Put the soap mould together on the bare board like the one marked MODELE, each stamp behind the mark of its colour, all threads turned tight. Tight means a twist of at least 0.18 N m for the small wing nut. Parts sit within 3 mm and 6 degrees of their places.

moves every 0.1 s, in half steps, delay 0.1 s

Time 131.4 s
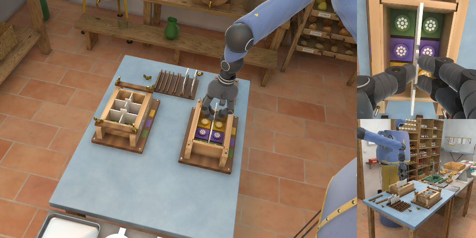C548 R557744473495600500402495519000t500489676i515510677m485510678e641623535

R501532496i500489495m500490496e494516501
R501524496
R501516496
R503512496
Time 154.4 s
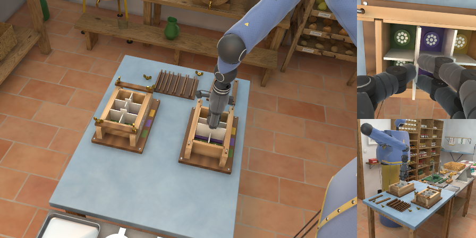C548 R555748465501600502518498598000t500489677i515510678m485510678e626613529

R500516498
R501514496
R501506496
hold
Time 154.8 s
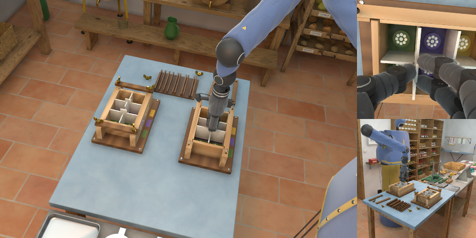C548 R555751465501600502518498598000t500489677i515510678m485510678e625616529

hold
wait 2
R502498498
R503502496
R501506496
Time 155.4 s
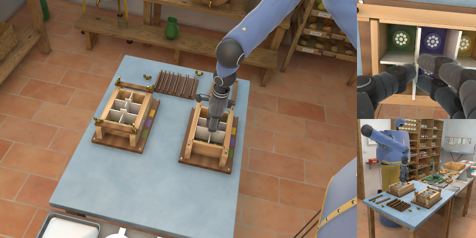C548 R555751465500600502518498598000t500489677i515510678m485510678e625616529

R501510496
R500510498
R500508498
R500506498
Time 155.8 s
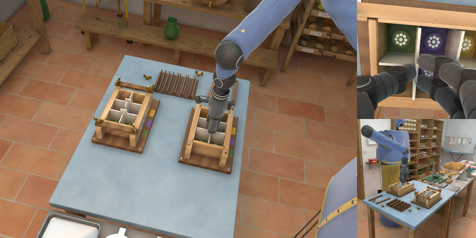C548 R555753465500600502518498598000t500489677i515510678m485510678e624617529

R503504496
hold
hold
R500498498
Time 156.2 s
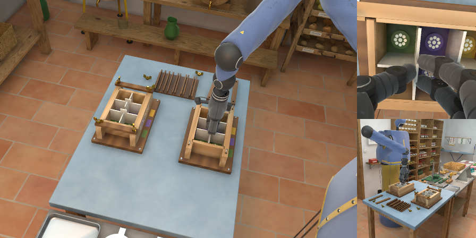C548 R555754465500600502518498598000t500489677i515510678m485510678e624618529

Rt500511495i500492497m500491496
R500500498t500504499i500497499m500497499
Rt500499500i500501500m500501500
Rt500498500i500502500m500502500
R501496496t500496500i500503500m500503500
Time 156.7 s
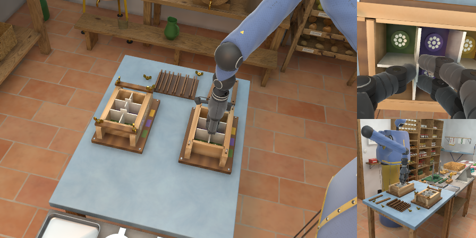C548 R555754465500600502518498598001t500489677i515512678m485512679e624618529

R501482496t500495500i500504499m500504499
R502466500500502500500t500487500i500512500m500512500e516482501
R512456523500514500500t500486500i500512500m500513500e545478511
R525456550500528500500t500489500m500511500e573486521
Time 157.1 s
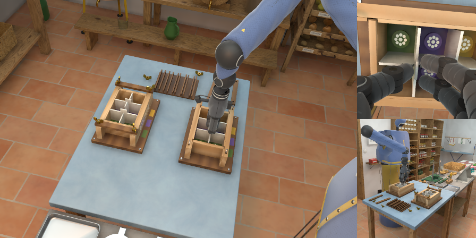C548 R555750466500600502519498598016t500480677i515519678m485518678e628615530

R541470580500544500500i500505500e600504530
R549484601500556500500e616520533
R554496610500560500500e619528530
R550500610500562500500e610528522
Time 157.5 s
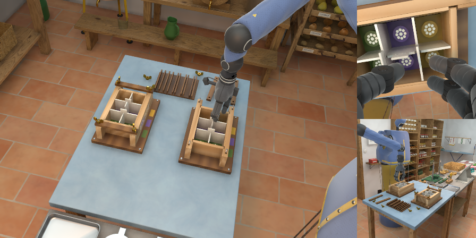C548 R565745487500600501555499583032t500472677i515526678m485527678e651617536

R550510608500560498500e602534518
R550522608500560498500e595540515
R549532603502558500500e587546511
R549542603502556500500e578544507
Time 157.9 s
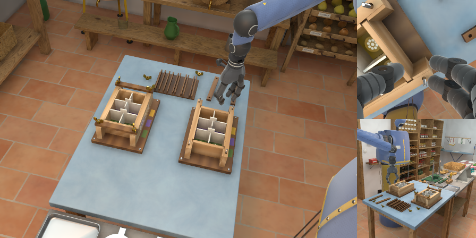C548 R574749507501600499583500556032t500472677i515526678m485527678e671624539

R549548601502556500500e569540503
R548548599502556500500
R548546599502554500500
R546546597502554500500
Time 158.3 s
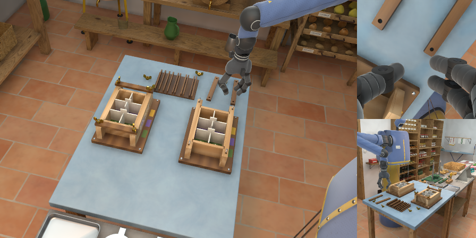C548 R584759529501600499598500519032t500472677i515526678m485527678e685633540

R543544590504550501500e535528499
R537538579504544501500
R527526558504532501500
R519516536502520500500e518528500
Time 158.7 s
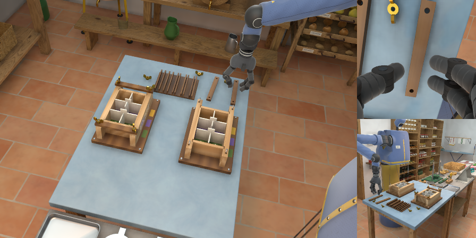C548 R593769548500600499599500484032t500472677i515526678m485527678e692638539

R509504516502510500500
hold
hold
hold
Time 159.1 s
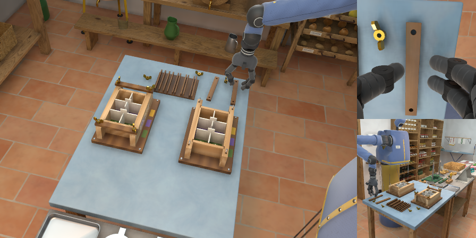C548 R594770552500600500597500478032t500472677i515526678m485527678e693640539

hold
hold
R494512499500498500500e491514502
R490528500500496500500e481524504
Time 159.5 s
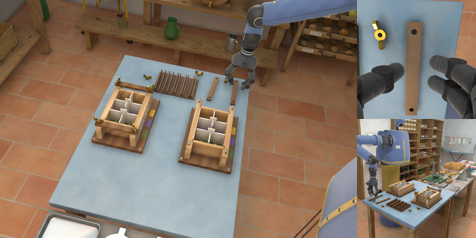C548 R593772552500600500598500479032t500472677i515526678m485527678e693641539

R492534500e483522505
R498528500e491518502
R502516498
hold
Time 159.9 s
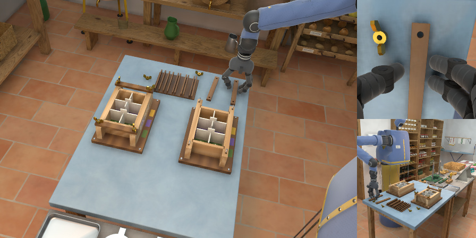C548 R593777552500600500598500480032t500472676i515526678m485527678e690644540

hold
Rt500504500i500496500m500496500
Rt500505500m500495500
Ri500495500
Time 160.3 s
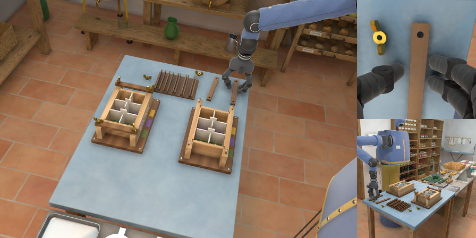C548 R592777552500600500598500480027t500474677i515523678m485523678e691644540

Rt500505500i500495500m500495500
Rt500505500i500495500m500495500
Rt500505500i500495500m500495500
R503502496t500505500i500495500m500495500
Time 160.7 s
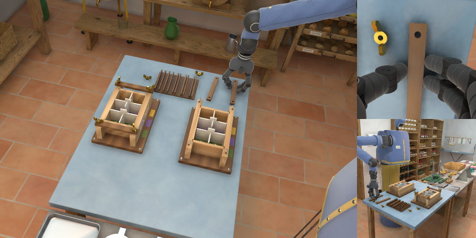C548 R592777552499600500598501480020t500477677i515519678m485520678e691644540

Rt500502500i500499500m500499500
Rt500506498i500497499m500496499
Rt500510496i500494497m500493497
R503500496t500513495i500492497m500491497
R501486494500498500500i500492497
R496468487500492500500i500491497m500491497
R482450468500472500500
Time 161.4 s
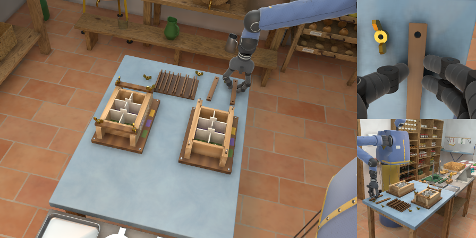C548 R592775551499600500598501482017t500479676i515518678m485518678e692644540

R465442448500452498500
R450442435500438498500
R445448428500430498500
R446450424500428500500e442472503
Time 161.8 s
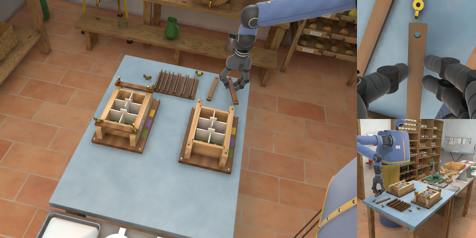C548 R583764539500600500597500523017t500479676i515518678m485518678e685640540

R446450424498428500500e443468501
R445450426498428500500e441470501
R447452426500428500500e439476498
R445446426500428500500e439470498
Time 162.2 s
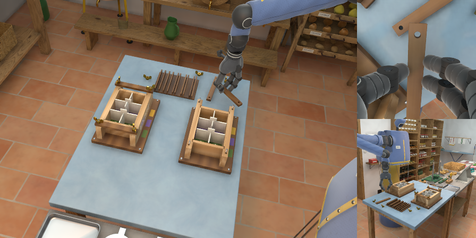C548 R572754524500600501572500569017t500479676i515518678m485518678e673633540

R447452426498430500500e438474496
R451460429498434500500e438474494
R457472439500442500500e442478493
R468484455500458500500e454486493
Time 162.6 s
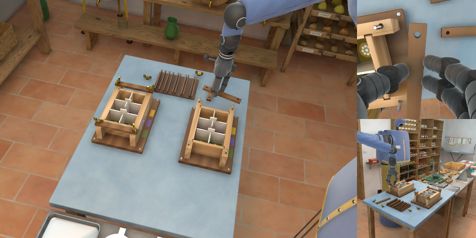C548 R561746510500600501532499595017t500479676i515518678m485518678e660627539

R480492469498472500500
R491496484
hold
R500496498500500500500
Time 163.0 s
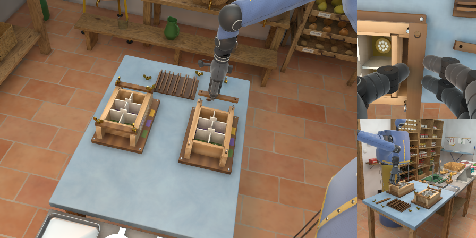C548 R558746506500600500520500598017t500479676i515518678m485518678e656626538

hold
R501498494
R498500487
R496500481500502500500
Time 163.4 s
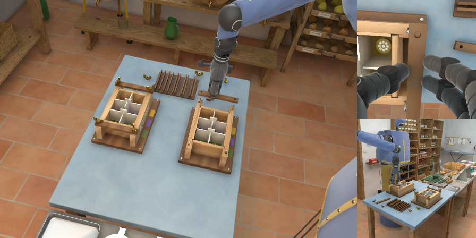C548 R558746506501600500520500598017t500479676i515518678m485518678e655626538

R496504481
R497508485
hold
hold
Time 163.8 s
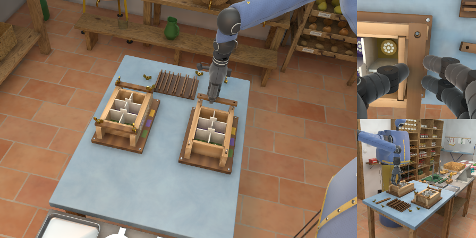C548 R557748503501600500521500598017t500479676i515518678m485518678e653626538

hold
R501502496500500498500
R501506496
R500510498
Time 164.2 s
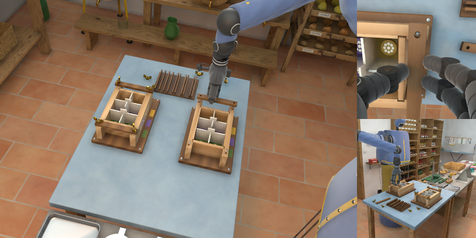C548 R557748503501600500521500598017t500479676i515518678m485518678e652627538

R502508498
hold
R501498496
hold
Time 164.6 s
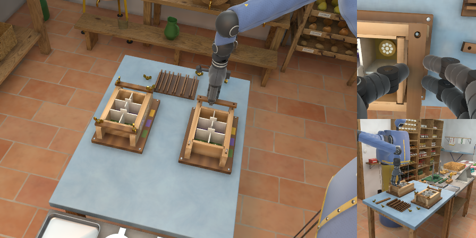C548 R557750503501600500521500598017t500479676i515518678m485518678e652627538

hold
R500512498
R502524498
R502522498
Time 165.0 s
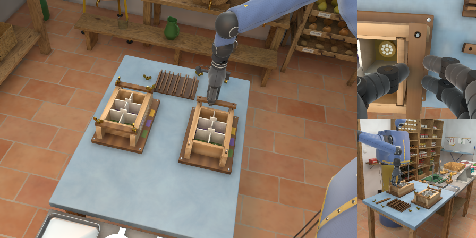C548 R557753503502600500521500598017t500479676i515518678m485518678e651629538

R501510496
hold
hold
hold
Rt500511496i500492497
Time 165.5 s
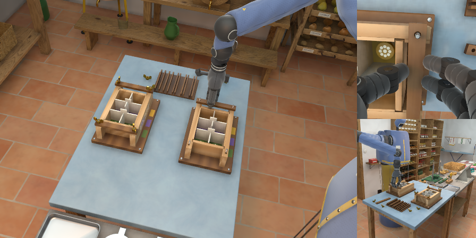C548 R557754503501600500521500598017t500479676i515518678m485518678e651630538

Rt500505499i500496499m500496499
Rt500499500i500501500m500501500
Rt500498500i500502500m500502500
Rt500497500i500503500m500503500
Rt500497500i500504500m500504500
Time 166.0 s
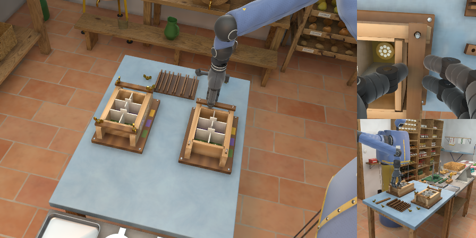C548 R557754503501600500521500598021t500477677i515520678m485520678e651630538

Rt500494500i500506500m500506500
Rt500494500
Rt500496500i500504500
Rt500500499
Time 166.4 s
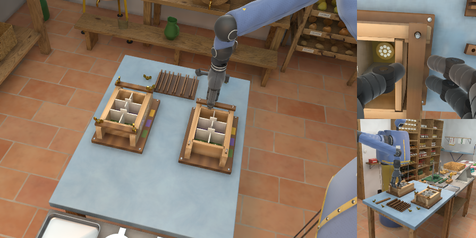C548 R557754503501600500521500598032t500471677i515525678m485525678e651630538

Rt500502500
R500488498
R500472498500502500500
R505462515500518500500e520488502
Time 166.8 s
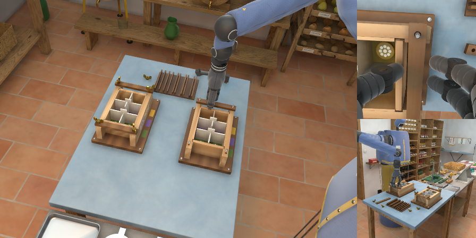C548 R557753503501600500521500598032t500472677i515526678m485526678e651629538

R512462541500542500500e532490502
R517484571500566500500
R521514592500584500500
R523540600502594500500
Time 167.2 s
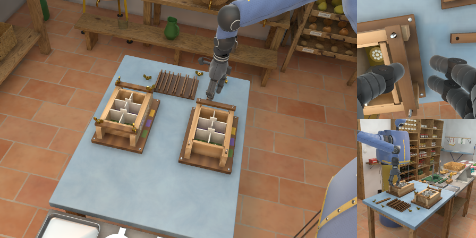C548 R560749514501600499553500585032t500472677i515526678m485526678e660630539

R523550602502596500500e535538507
R523554602502598500500e527536505
R523554602504598501500e522532504
R524552596504592501500
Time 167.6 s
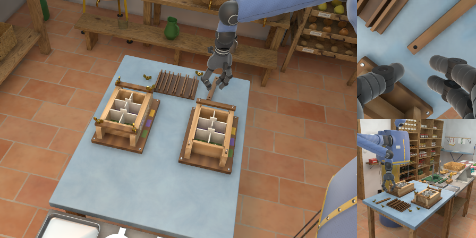C548 R564760536501600498595500530032t500472677i515526678m485526678e666637541

R521546588504582501500
R517536569504566501500
R511524545504546501500
R506510524502524500500
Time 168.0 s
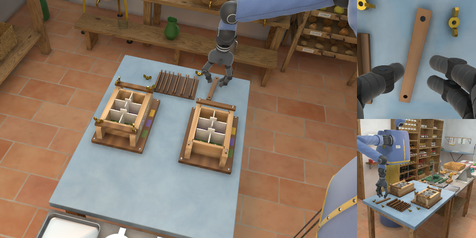C548 R568769553500600499597499476032t500472677i515526678m485526678e668642541

R503502507502510500500
R500498498
hold
hold
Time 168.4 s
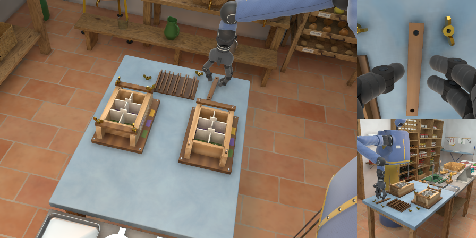C548 R568770555500600500595500468032t500472677i515526678m485526678e668643541

R498506498
R496522497500498500500
R496530497
R496528499
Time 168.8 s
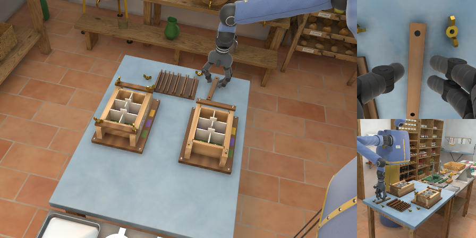C548 R568775555500600500595499469032t500472677i515526678m485526678e666644541

R498518498e488506500
hold
R503500496
hold
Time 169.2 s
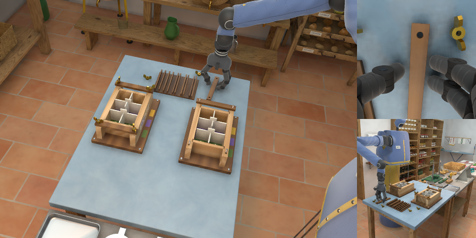C548 R567777556500600500595500469032t500472677i515526678m485526678e665644541

Rt500501500i500499500m500499500
Rt500505500i500495500m500495500
hold
Rt500505500i500495500m500495500
Rt500506500i500495500m500495500
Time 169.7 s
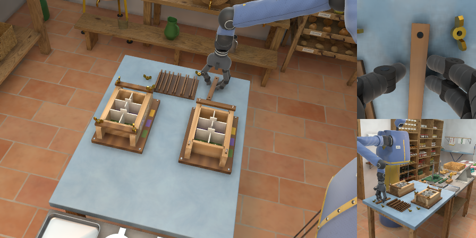C548 R567777556500600500595500469024t500475677i515522678m485522678e665644541

Ri500495500m500495500
Rt500506500i500495500m500495500
Rt500502500i500499500m500499500
Rt500506497i500497498m500496498
Rt500511496i500494497m500493497
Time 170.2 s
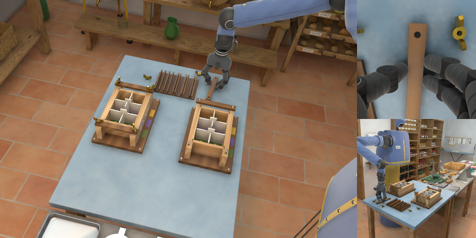C548 R567777556499600500595501469019t500478677i515519678m485519678e666644541

Rt500514495i500492497m500491497
R503490495
R502472492t500512496m500491497
R498446477500508500500i500491497
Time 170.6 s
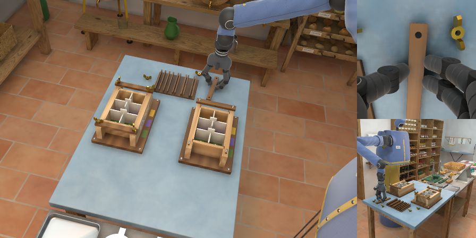C548 R567775555500600500595500469017t500479676i515519678m485519678e666644541

R497424453500518500500
R494412429500526500500
R492406417500530498500e506468499
R492406409500534498500
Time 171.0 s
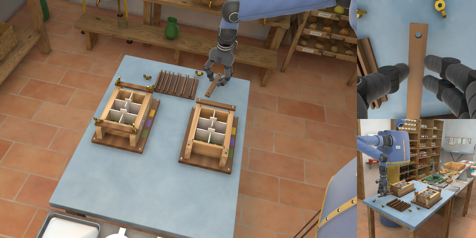C548 R566759543499600501589501454017t500479676i515519678m485519678e670639541

R491406402498536498500
R491428392498540498500
R489456382498544498500e468484498
R489482371498548498500e452470495
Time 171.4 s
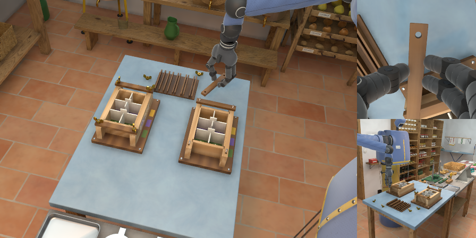C548 R564744522499600501572501431017t500479676i515519678m485519678e668634540

R486494367498550500500e441450490
R488500365498550500500e435458489
R490500365498550500500e434480491
R490502365498550500500e427496490
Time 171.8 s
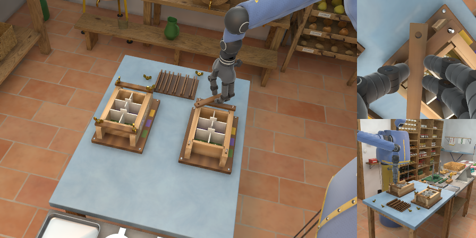C548 R562744495500600502543502410017t500479676i515519678m485519678e654626538

R489502367498550500500e419498486
R488502367498550500500e414498483
R488504365498550500500e408502480
R489502371498548500500e409500476
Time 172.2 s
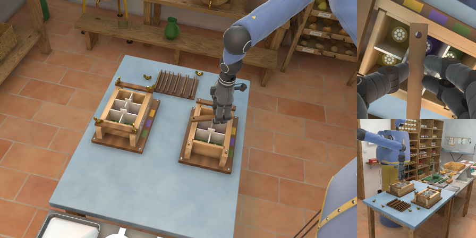C548 R559745468500600502508502400017t500479676i515519678m485519678e634625534

R491502382498544500500e410492470
R494500407498534500500e427476469
R494498436498524500500e450474476
R497498465498514502500e476486485
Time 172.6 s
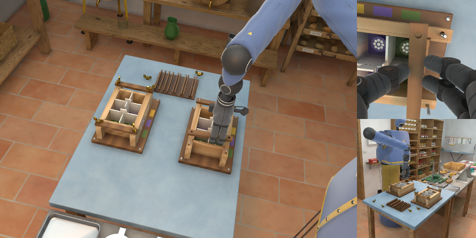C548 R557746448500600502482502402017t500479676i515519678m485519678e617620527

Re498500498
R503498496
hold
hold
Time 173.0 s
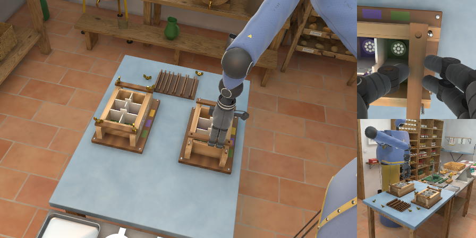C548 R557746447500600501480501402017t500479676i515519678m485519678e616619526

R498496489
R496496481
R496500477498500502500
R498506477
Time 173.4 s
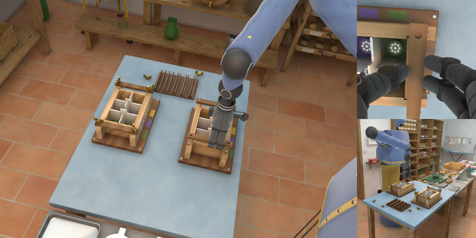C548 R557746444499600500480500402017t500479676i515519678m485519678e614620526

R499506485
R500502492
hold
hold
hold
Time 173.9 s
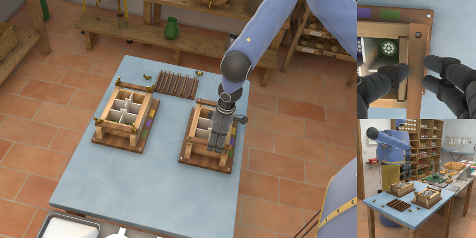C548 R556747443499600499480499402017t500479676i515519678m485519678e613621525

R501502496
R500508498
R500510498
R500508498
hold
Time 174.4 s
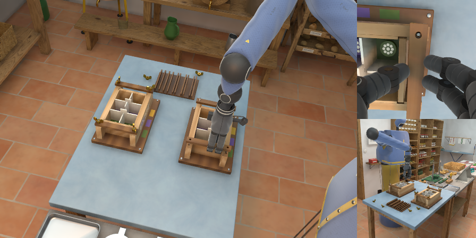C548 R556750443499600499480499402017t500479676i515519678m485519678e612622525

R501500496502500502500
hold
hold
R500512498
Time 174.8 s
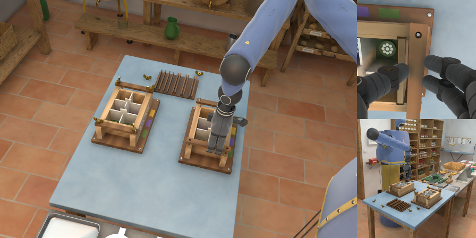C548 R556750442498600500480500402017t500479676i515519678m485519678e612622525

R500524498
R502522498
R500510498
hold
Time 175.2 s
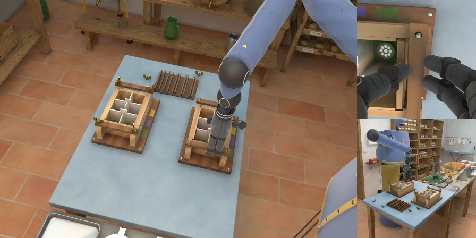C548 R556754443499600500480500402017t500479676i515519678m485519678e611626525

R501498496
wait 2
Rt500508497i500493498m500492497
R501500496t500503499i500498499m500497499
R501498496t500499500i500501500m500501500
R500494498t500498500i500502500m500502500
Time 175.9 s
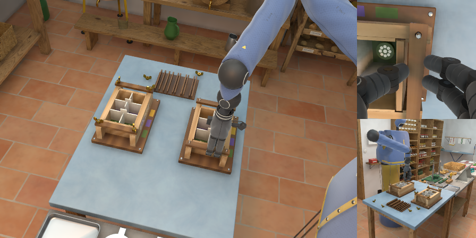C548 R556754442498600500480500402019t500478677i515519678m485519678e611626525

R500480498t500497500i500503500m500504500
R504466503t500496500i500504500m500504500e523478509
R510458531500498500500t500489500i500512500m500512500e551472518
R518462565500494498500t500488500i500513500m500512500e583478533
